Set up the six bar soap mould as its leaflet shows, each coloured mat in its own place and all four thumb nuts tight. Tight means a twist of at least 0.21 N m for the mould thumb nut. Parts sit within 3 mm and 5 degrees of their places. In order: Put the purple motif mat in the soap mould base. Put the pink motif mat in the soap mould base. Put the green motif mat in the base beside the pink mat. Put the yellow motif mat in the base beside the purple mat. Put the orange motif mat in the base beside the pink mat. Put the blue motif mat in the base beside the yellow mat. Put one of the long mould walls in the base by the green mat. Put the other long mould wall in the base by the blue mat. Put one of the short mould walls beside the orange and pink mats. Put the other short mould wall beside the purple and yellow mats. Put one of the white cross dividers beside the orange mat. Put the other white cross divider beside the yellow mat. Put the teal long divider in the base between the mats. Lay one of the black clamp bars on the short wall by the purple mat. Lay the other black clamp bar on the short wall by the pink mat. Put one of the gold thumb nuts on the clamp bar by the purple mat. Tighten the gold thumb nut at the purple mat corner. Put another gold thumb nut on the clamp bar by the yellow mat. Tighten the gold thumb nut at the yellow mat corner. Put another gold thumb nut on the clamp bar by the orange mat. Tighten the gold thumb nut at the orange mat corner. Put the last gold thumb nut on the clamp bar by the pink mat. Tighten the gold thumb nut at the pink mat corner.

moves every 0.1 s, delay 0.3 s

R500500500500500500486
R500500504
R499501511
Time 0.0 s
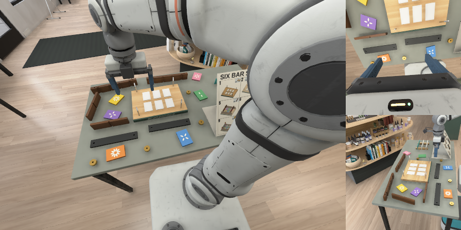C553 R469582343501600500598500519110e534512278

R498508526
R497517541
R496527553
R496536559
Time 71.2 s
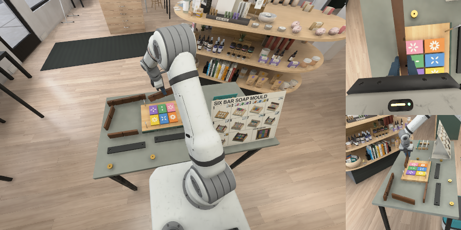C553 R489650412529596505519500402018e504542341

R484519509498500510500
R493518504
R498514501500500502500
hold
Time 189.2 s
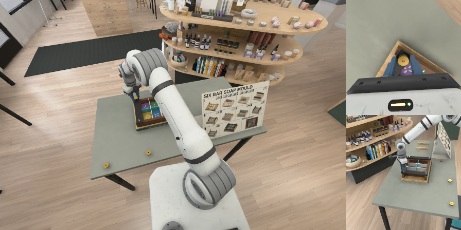C553 R439665412500600500549500587034e485560347

R500499500500437500500
R500500500500437500500
R500500500500437500500
R500500500500438500500
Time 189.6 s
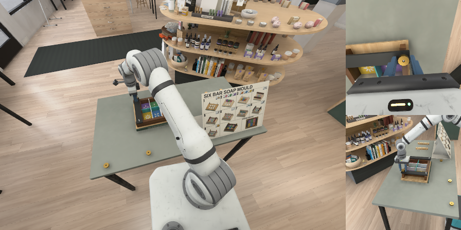C553 R439665412500600500462501593034e485560346

R500499500500446500486
R500500500500487500500
R500500500500532500500
R501500500500557500500
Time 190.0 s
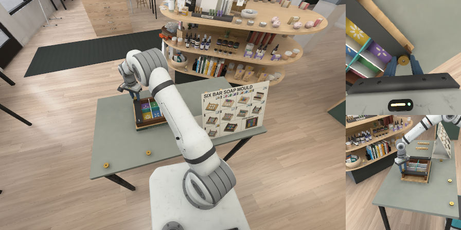C553 R439665412501600500405501530034e485560347

R501500500500563500500
R501500500500563500493
R500500500500563500504
R500500500500563500500
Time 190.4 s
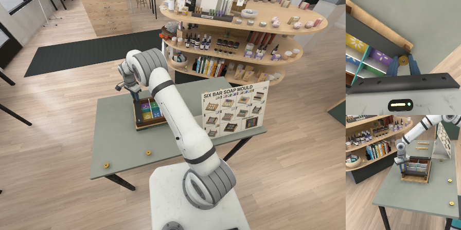C553 R439665412501600499425501566026e485560347

R500500500500563500500
R500500500500563500500
R500500500500563500500
R500500500500563500500
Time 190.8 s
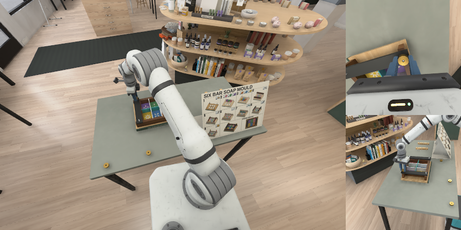C553 R439665412500600499506500600026e485560347

R500500500500563500500
R500500500500563500500
R500500500500563500500
R500500500500563500500
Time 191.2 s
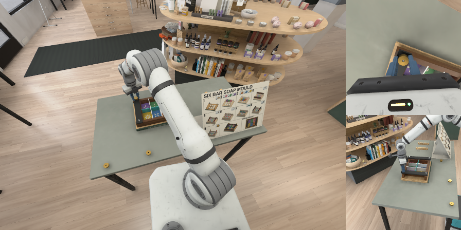C553 R439665412500600499582500558026e485560347

R501500500500563500500
R501500500500562500500
R501500500500562500500
R501500500500563500500
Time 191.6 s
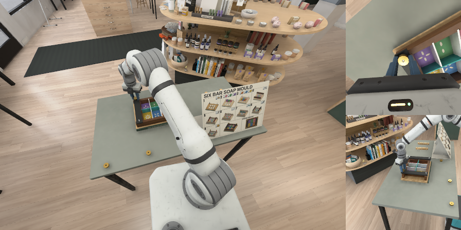C553 R439665412500600499599500483026e485560347

R501500500500563500500
R501500500500563500500
R501500500500563500500
R501500500500563500500
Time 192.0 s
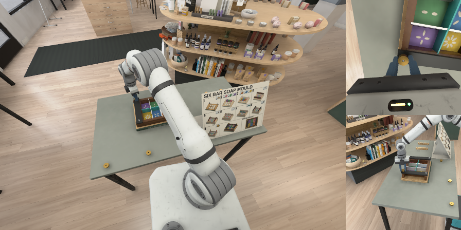C553 R439665412500600500539499408026e485560347

R501500500500559500500
R501500499500538500500
R501500499500515500500
hold
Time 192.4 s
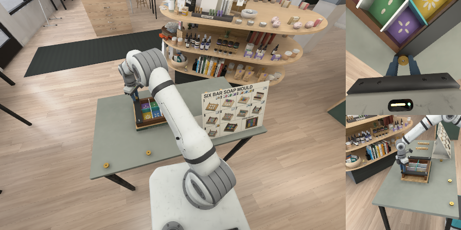C553 R439665412500600500453500412026e485560347

hold
R501500499500475500515
R501500499500450500508
R501500500500438499500
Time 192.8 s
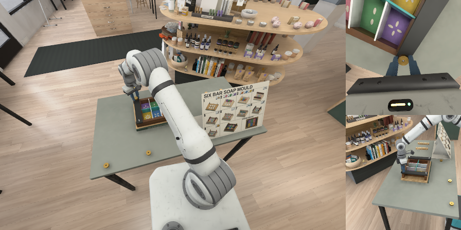C553 R439666412500600500434500425026e485560346

R500500500500437499500
R499500500500437500500
R500500500500437500500
R500499500500437500500
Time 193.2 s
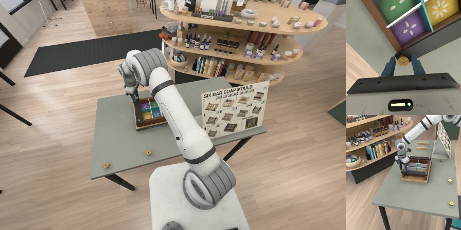C553 R439666412501600500494500400041e485560347

R500500499499437500500
R500500499499437500500
R500500500500437500500
R500499500500438500500
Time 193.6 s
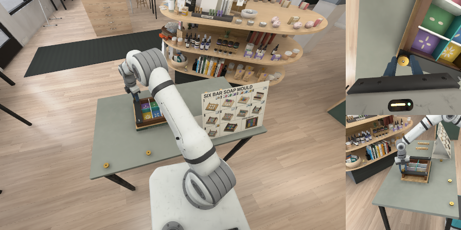C553 R439666412500600500575500433034e485560346

R500499500500438500500
R500500500500437500500
R500500500500437500500
R500500500500437500500
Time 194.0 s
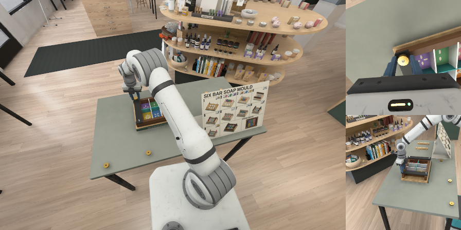C553 R439666412500600499599500516034e485560347

R500500500500437500500
R501500500501437500500
R501500500501438500500
R500499499500438500500
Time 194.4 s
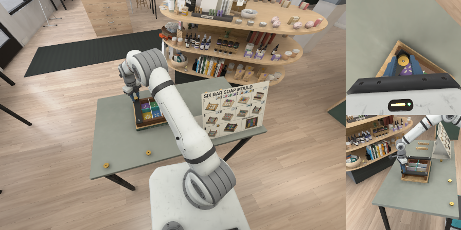C553 R439666412500600499549501587034e485560347

R500499500500437499500
R500500500500437500500
R500500500500437500500
R500500500500437500500
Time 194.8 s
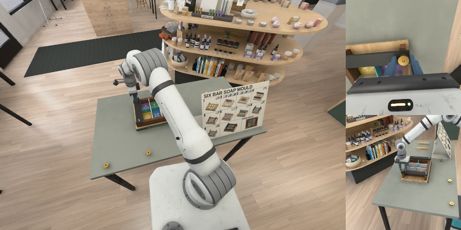C553 R439666412500600499463501593034e485560347

R500500500500445500487
R500500499500487500500
R500499500500533500500
R500499500500558500500
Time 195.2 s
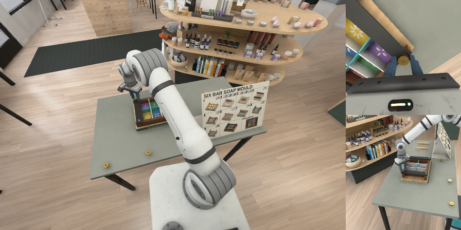C553 R439666412501600499404501529034e485560347

R501499500500563500500
R501499500500563500500
R501499500500563500500
R501499500500563500490
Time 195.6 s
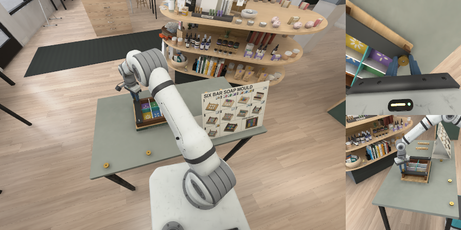C553 R439666412500600499426501567027e485560347

R501499500500563500500
R501499500500563500500
R501499500500563500500
R501499499500563500500
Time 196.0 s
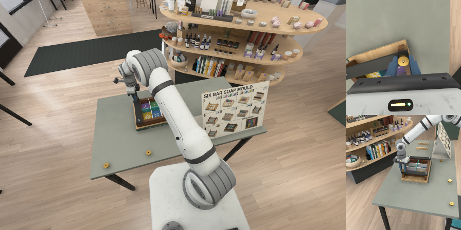C553 R439666412500600499506501600027e485560347

R501499499500563500500
R501499499500563500500
R501499499500563500500
R501500499500563500500
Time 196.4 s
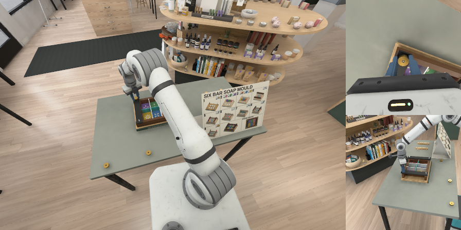C553 R439666412500600500582500558027e485560347

R501500499500563500500
R501500499500563500500
R500500499500563500500
R500500499500562500500
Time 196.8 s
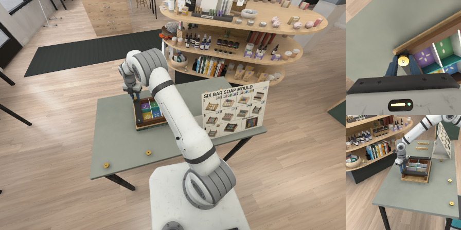C553 R439666412500600500596500472027e485560347

R500500499500562500500
R500500499500563500500
R500500500500563500500
R500500500500563500500
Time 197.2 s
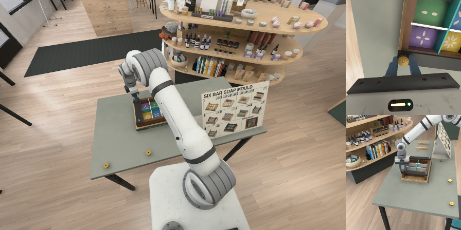C553 R439666412501600500539499408027e485560347

R500500500500559500500
R500500500500538500500
R500500500500515500500
hold
